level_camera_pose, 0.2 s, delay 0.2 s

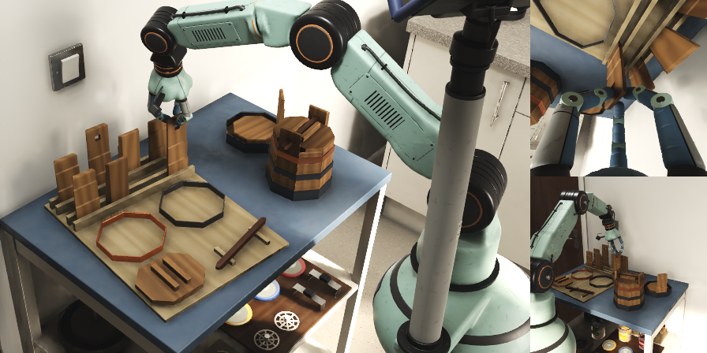R -139 897 1369, 5 96 26, -71 -15 69, 15, tips 0 -17 146, 13 7 146, -13 8 146. Base. Camera 1079, 5 61 79, 100 -7 0
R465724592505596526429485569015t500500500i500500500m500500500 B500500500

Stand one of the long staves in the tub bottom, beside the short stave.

R465725592505596526429485569000t500521489i479486486m522487486
